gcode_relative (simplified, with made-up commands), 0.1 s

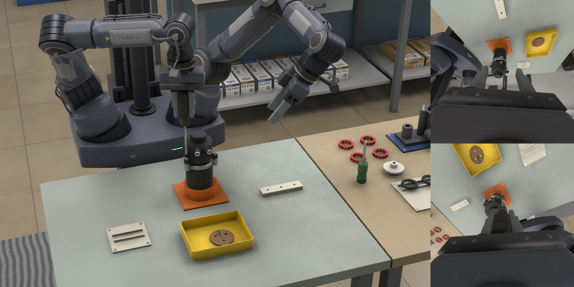R 432 26 283, 1 0 -100, -35 -94 -1, 29. L 486 250 270, -19 -54 -82, 94 -34 0, 61. Base. Camera 1968 -352 1146, -82 24 -52, 30 95 -2

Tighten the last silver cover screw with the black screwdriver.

T1 G91 G1 X0.2 Y-0.5 Z0.1 A-0.2 B0.0 C-11.2 S18.6
